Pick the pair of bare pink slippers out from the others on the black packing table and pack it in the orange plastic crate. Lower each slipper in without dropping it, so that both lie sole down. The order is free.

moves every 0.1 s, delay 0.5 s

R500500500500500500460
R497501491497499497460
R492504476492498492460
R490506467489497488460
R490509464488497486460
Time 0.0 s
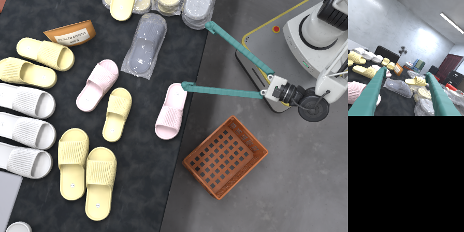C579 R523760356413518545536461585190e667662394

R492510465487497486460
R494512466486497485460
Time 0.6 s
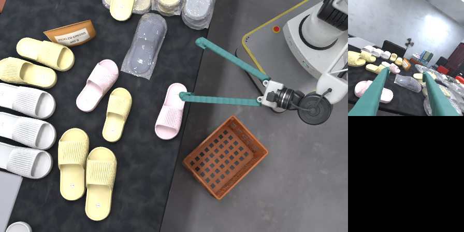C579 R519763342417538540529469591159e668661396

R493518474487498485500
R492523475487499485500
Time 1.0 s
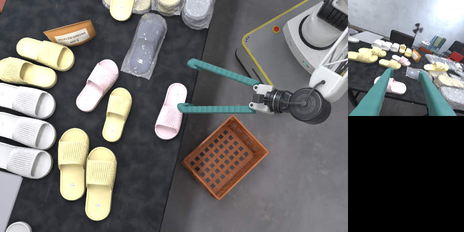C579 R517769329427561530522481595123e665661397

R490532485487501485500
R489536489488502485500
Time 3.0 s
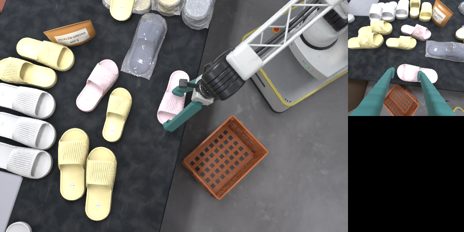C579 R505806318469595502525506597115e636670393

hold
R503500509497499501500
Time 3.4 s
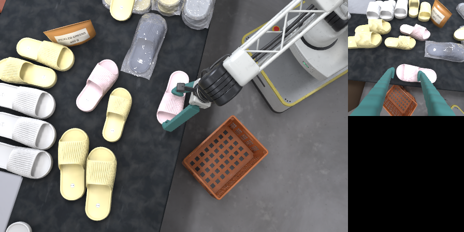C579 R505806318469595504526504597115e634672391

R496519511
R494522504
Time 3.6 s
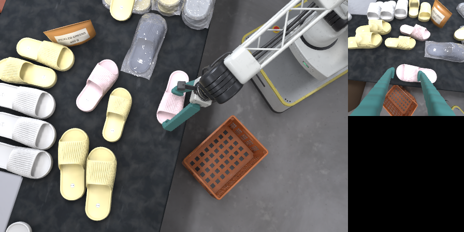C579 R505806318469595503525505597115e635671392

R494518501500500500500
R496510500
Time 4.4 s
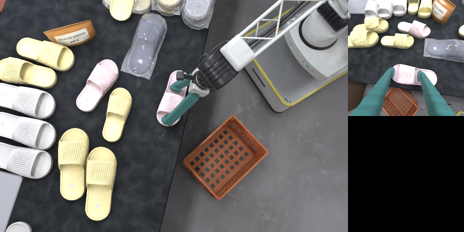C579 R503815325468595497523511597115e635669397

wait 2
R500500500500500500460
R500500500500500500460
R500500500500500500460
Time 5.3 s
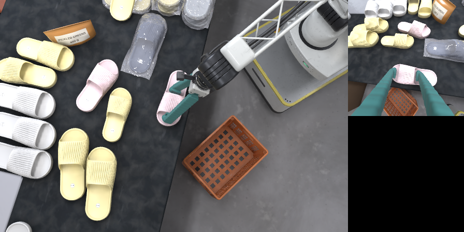C579 R503815325468595497523511597093e635669397

R500499501500500500490
R500499500500500500490
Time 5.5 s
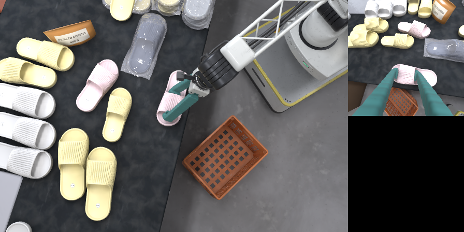C579 R503815325468595497523511597077e635669397

R500500500500500500490
R500500500500500500490
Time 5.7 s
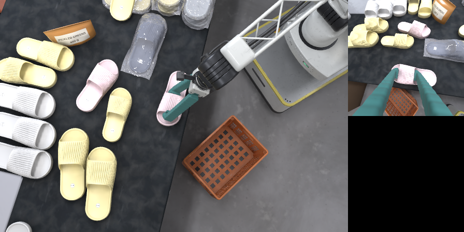C579 R503815325468595497523511597075e635669397

R500499500500500500490
R500500500500500500490
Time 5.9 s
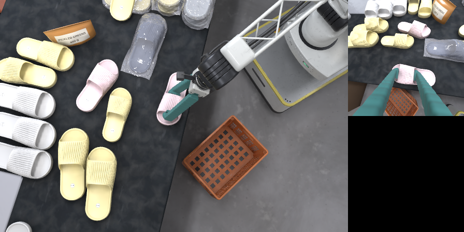C579 R503815325468595497523511597071e635669397

R500500500500500500490
R500500500500500500490
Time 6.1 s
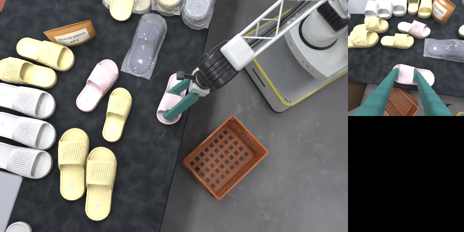C579 R503815325468595497523511597070e635669397

R500492500500500500490
R500479500500500500490
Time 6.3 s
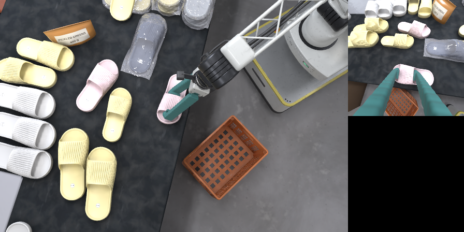C579 R503815325467595497523511597067e635669397

R500465500500500500490
R500456500501500500490
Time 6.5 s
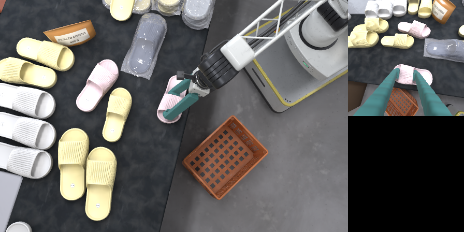C579 R503815325467594497523511597064e635669398

R500453500501500500490
R500454500500500500490
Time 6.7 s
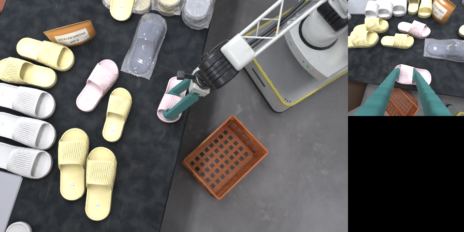C579 R503815325467594497523511597061e636669398

R500466501500500500490
R500483500500500500490
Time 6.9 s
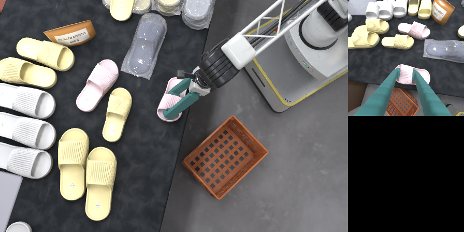C579 R503813325467594497523511597058e637668398

R500497500501500500490
R500500500500500500490
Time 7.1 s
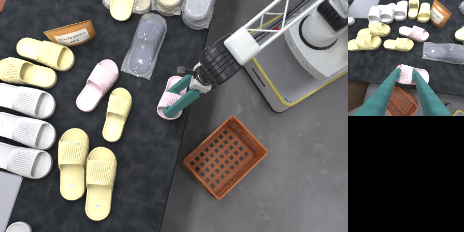C579 R503803325467594497523511597055e639667400

R500499500500500500490
R502497499500500500490
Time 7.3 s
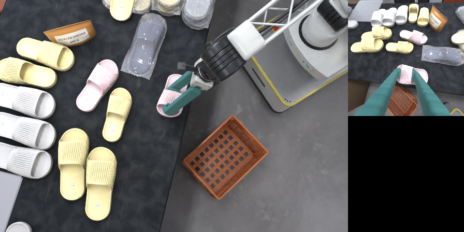C579 R503793325467594497523511597052e640667401

R514489495500500500490
R528480490499500500500
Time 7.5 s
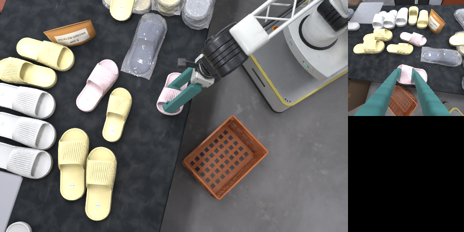C579 R503789325468595497523511597050e641666401

R542478485497500499500
R550483482496500498490
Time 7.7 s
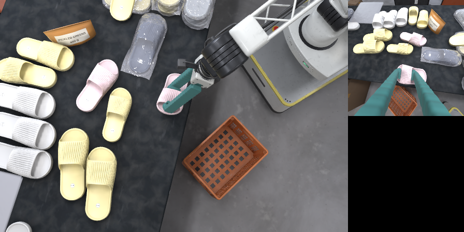C579 R503789325468595497523511597048e641666401

R554488481494499498500
R555490480493499498500
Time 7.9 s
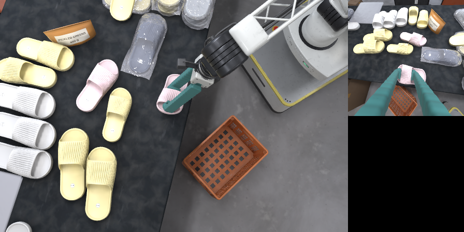C579 R504789325468595497523511597046e641666401

R555495479492499498490
R555499479493499498500
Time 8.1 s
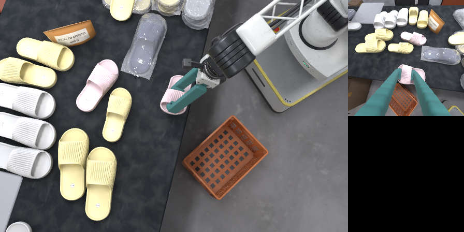C579 R509785323467594496523512597044e645665403

R555506478493499498500
R553514478494500497500
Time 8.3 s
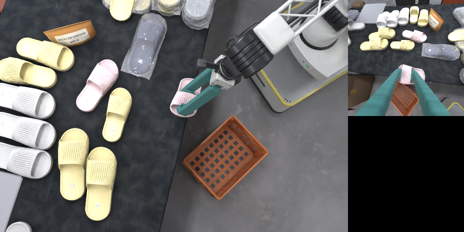C579 R516782320467594495523513596043e652662405

R547526479495500496500
R540537481496500496500
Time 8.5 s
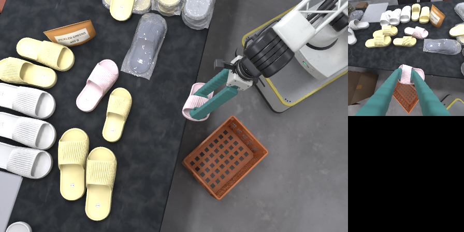C579 R530779315467594490522518596042e661659410

R530547484496502496500
R522553486497503496500
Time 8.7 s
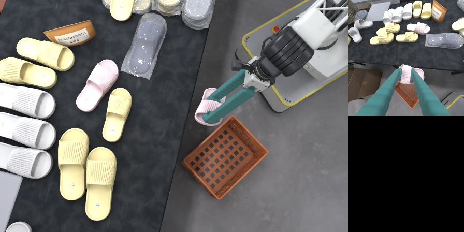C579 R542779310467593485522523595041e668657414

R513557489498504496500
R509558491499505496500
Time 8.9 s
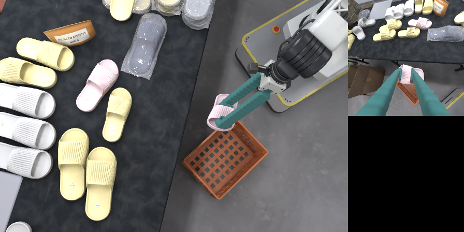C579 R550780307466592482522526594041e674656417

R505558492499506497500
R503558493499507498500
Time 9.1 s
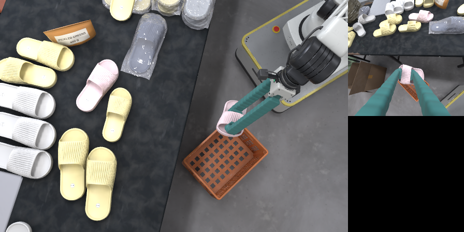C579 R561788302468592479523529593041e676656417

R501558494499507498500
R500558494499507498500
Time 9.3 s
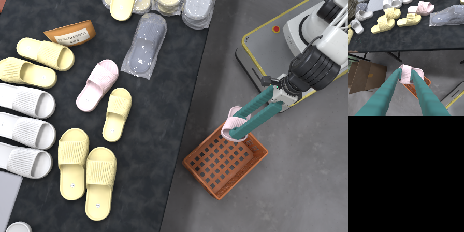C579 R566799299469592478526531592041e675656415

R499558494499507498500
R499558495500507498500
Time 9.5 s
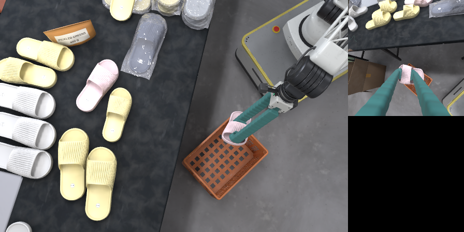C579 R568811297470593479530530590040e671657410

R498558495501507498500
R497559496501507498500
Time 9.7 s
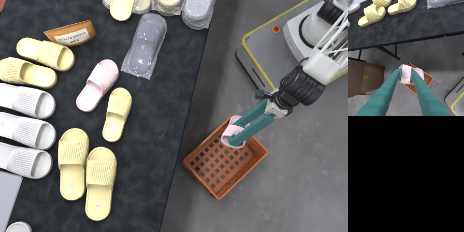C579 R569824295471593480535530589040e667659404

R497558496502507498500
R497557496502507498500
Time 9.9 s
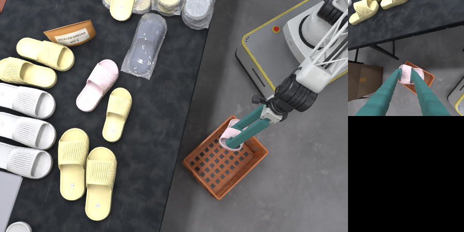C579 R568836294471594480540530586040e662662397

R496558496504507498500
R496558497505507498500
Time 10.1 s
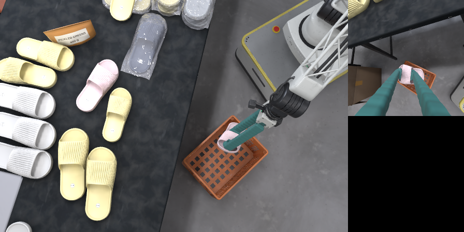C579 R568848293471594482545530584040e657665390

R496558497506507499500
R496557497506507500490
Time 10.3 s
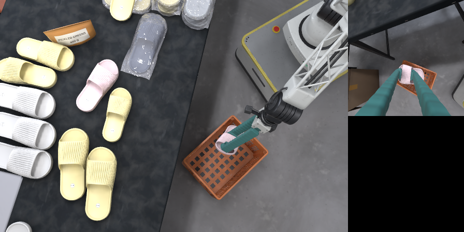C579 R568861292472595485550528582040e651669381

R495558497507507501500
R496558498508506502500
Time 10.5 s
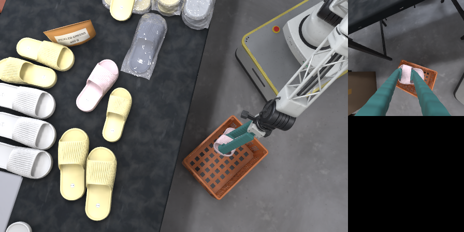C579 R567873291473595488555526580040e645675372

R497557497507505503500
R497554498506505503500
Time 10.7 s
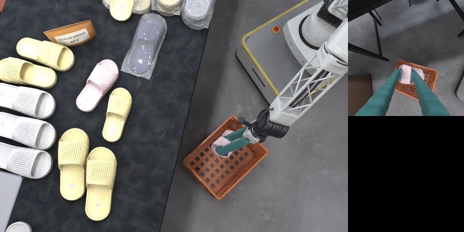C579 R566885290474596493559522578040e639682362

R498549500504504502500
R499541499502503502500
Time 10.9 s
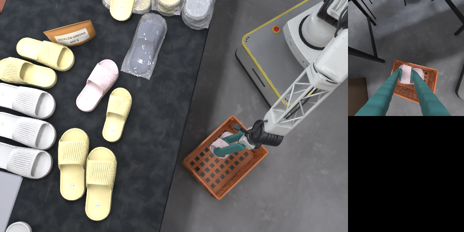C579 R565894290474597497562519576040e634690351

R500524500
R500508500
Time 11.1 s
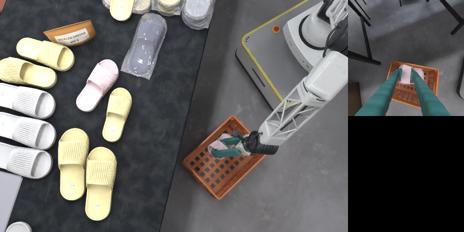C579 R564910289474596506567513573040e629699340

R500499500
hold
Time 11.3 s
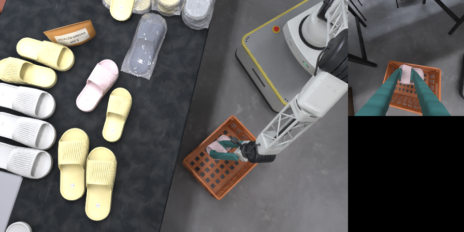C579 R564921289473595512569511571040e626709330

hold
R499516499
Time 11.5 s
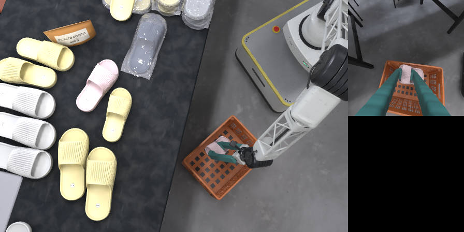C579 R563931288472595515571510570040e624717324

R499534498
R500549499
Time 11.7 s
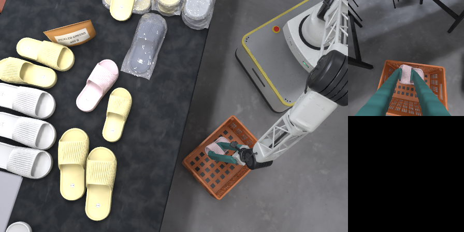C579 R563933288471595515571511570040e624718322

R500550498500500501500
R500554499
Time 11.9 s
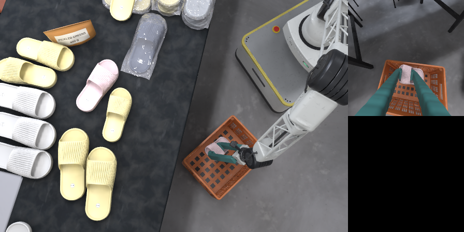C579 R563933288471595514571511570040e624718322

R500554500
R500554500
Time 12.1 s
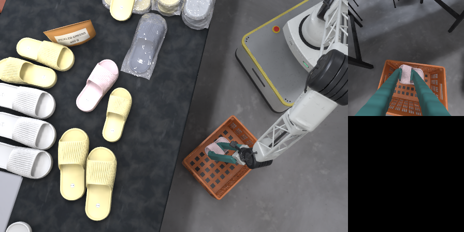C579 R563935288471595514571511570040e623719321

R500554500
R500554500
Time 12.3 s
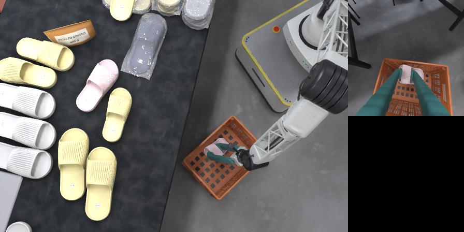C579 R563945288472595515571510569040e620727316

R500554500
R500550499
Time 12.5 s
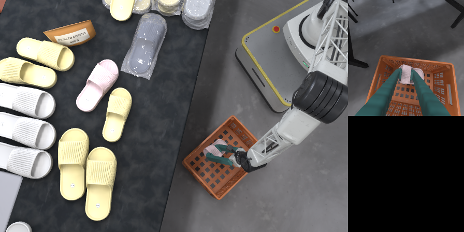C579 R563956288471594516571510569040e617737311

R500545499
R500538500
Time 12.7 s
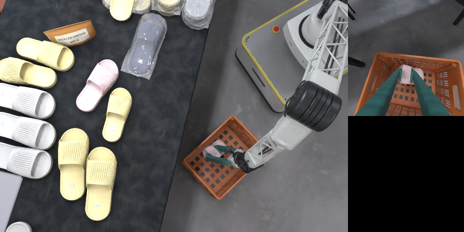C579 R563965288471594516571510569040e615746306

R500532500
R500524499
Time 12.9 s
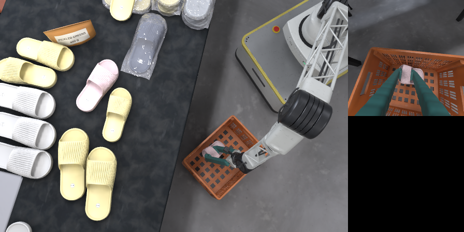C579 R563979288471594516572510569040e612756302

R500518499
R500510500
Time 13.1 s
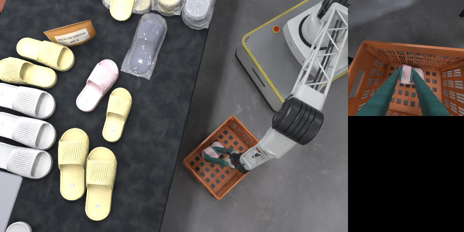C579 R563990288471594516572510569040e610766298

hold
hold
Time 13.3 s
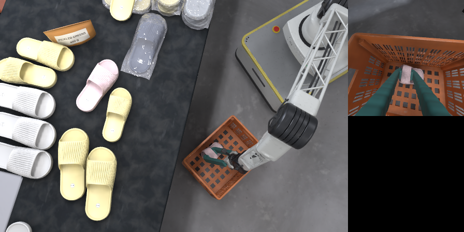C579 R563999288471594516571510569040e608774295

hold
hold
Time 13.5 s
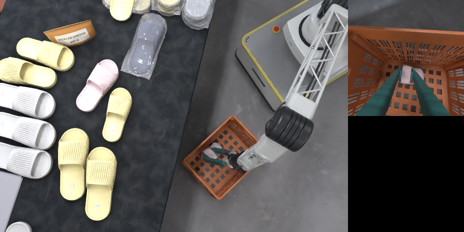C579 R563999288471594516571510569040e607779294

R499501501500500500540
R499501501500500500540
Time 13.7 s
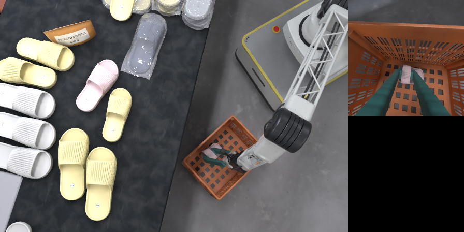C579 R563999287471595514571511569040e607781294

R500501501501500499540
R500501500501500499540
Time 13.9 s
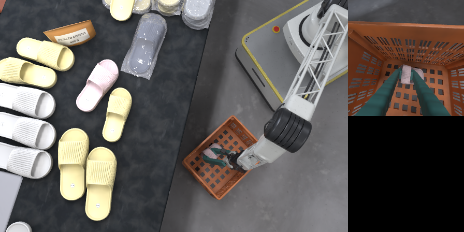C579 R563999288471594515571511569040e607781294

R500502501500500500540
R500500500500500500540
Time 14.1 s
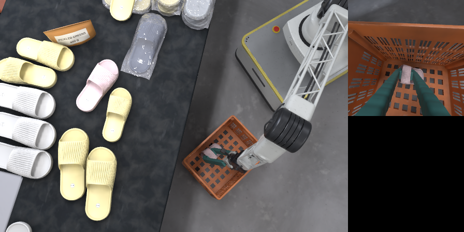C579 R563999288471595515571511569040e607781294

R500499500500500500540
R500499500500500500540
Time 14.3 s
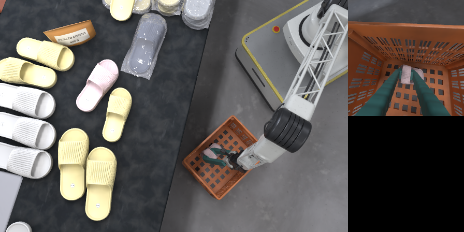C579 R563999288470594514571512569040e607781294

R500499500500500500539
hold
